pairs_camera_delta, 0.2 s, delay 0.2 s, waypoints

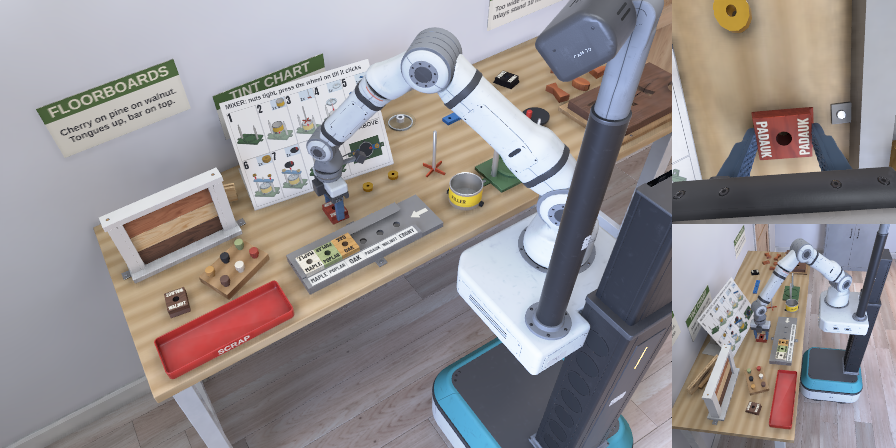R -3 -44 1537, 11 67 73, 44 63 -64, 57. Base. Camera 1119, -10 -67 -73

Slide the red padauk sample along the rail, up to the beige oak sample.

position x=-1 y=-16 z=-18 rotation rx=+0.1 ry=-0.2 rz=-0.3 grip=-10 | base forward=+1 left=+0 turn_left=+0.0
